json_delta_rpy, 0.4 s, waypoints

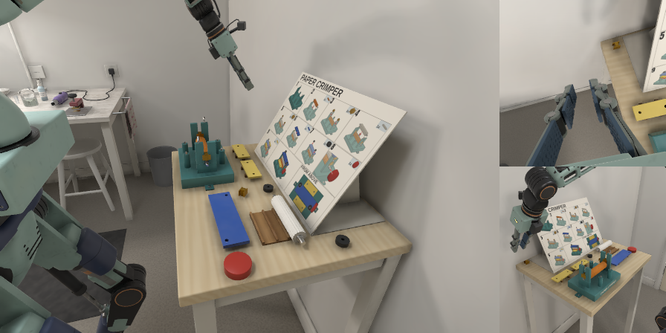R 592 446 205, 55 -1 -84, -1 -100 0, 25. Base. Camera 337 -484 399, 25 84 -49, 96 -27 2

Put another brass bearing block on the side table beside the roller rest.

{"arm": {"position": {"x": -0.8, "y": -0.9, "z": 0.8}, "rotation": {"roll": 0.0, "pitch": -0.1, "yaw": 0.0}}, "base": {"forward": 7.9, "left": 5.9, "turn_left": 0.0}}
